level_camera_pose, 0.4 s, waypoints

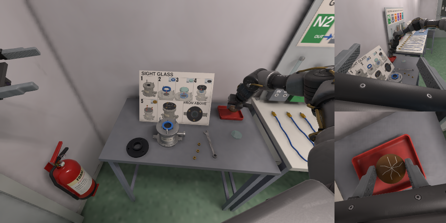R 413 576 651, 11 90 41, 96 0 -27, 55. L -340 159 330, 94 -4 34, 33 34 -88, 110. Base. Camera 635, 0 68 73, 100 0 0
R603644413511590541596500473055 L415540333594496534533534412110 B500500500

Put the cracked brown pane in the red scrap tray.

R603644413511590542596500473052 L415540332594496534533534412110
